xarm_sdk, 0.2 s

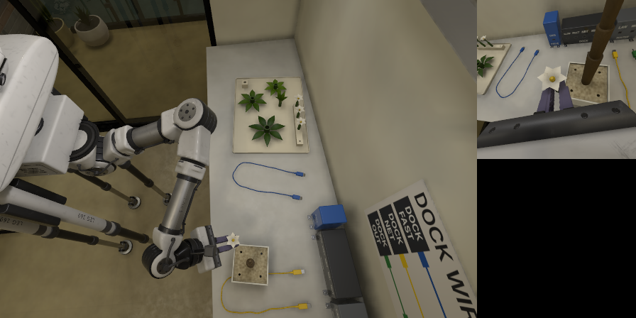R 652 -265 173, 75 21 -63, 26 -96 -1, 11. Base. Camera 704 -344 906, -3 43 -90, 100 -4 -5
arm.set_servo_cartesian([652.0, -264.9, 172.7, -178.9, -51.0, 14.4])
arm.set_gripper_position(81)
base.move(0.0, 0.0, 0.0)

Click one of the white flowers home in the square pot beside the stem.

arm.set_servo_cartesian([640.3, -317.0, 181.7, -178.9, -51.0, 14.9])
arm.set_gripper_position(0)
base.move(-0.1, 0.0, 0.0)
